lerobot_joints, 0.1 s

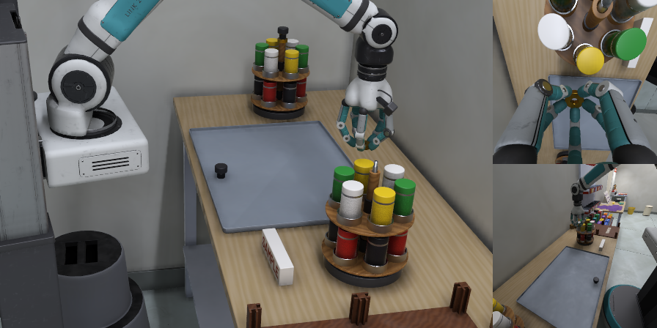R joints 17 32 89 0 59 -137, 624 -167 235, 0 0 -100, -50 87 0, 26, tips 0 -21 145, 20 -6 145, 12 16 145, -12 17 145, -20 -7 145. Torso joints 719. Base. Camera -131 -1327 873, 34 82 -46, 93 -37 3
{"j1.pos": 16.7, "j2.pos": 32.2, "j3.pos": 89.1, "j4.pos": 0.3, "j5.pos": 58.6, "j6.pos": -137.0, "grip.pos": 16, "thumb_x.pos": 0.0, "thumb_y.pos": -21.3, "thumb_z.pos": 144.7, "index_x.pos": 19.7, "index_y.pos": -6.2, "index_z.pos": 144.5, "middle_x.pos": 11.9, "middle_y.pos": 16.2, "middle_z.pos": 144.6, "ring_x.pos": -12.3, "ring_y.pos": 17.0, "ring_z.pos": 144.6, "little_x.pos": -20.3, "little_y.pos": -6.7, "little_z.pos": 145.2, "t1.pos": 719.2, "forward.pos": 0.0, "left.pos": 0.0, "turn_left.pos": 0.0}

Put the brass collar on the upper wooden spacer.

{"j1.pos": 21.2, "j2.pos": 30.6, "j3.pos": 87.8, "j4.pos": 0.1, "j5.pos": 61.5, "j6.pos": -141.3, "grip.pos": 7, "thumb_x.pos": 0.0, "thumb_y.pos": -10.0, "thumb_z.pos": 139.0, "index_x.pos": 3.2, "index_y.pos": -1.3, "index_z.pos": 135.6, "middle_x.pos": 2.7, "middle_y.pos": 3.7, "middle_z.pos": 135.7, "ring_x.pos": -3.0, "ring_y.pos": 3.9, "ring_z.pos": 135.9, "little_x.pos": -3.3, "little_y.pos": -0.4, "little_z.pos": 135.7, "t1.pos": 719.2, "forward.pos": -0.1, "left.pos": 0.1, "turn_left.pos": 0.0}
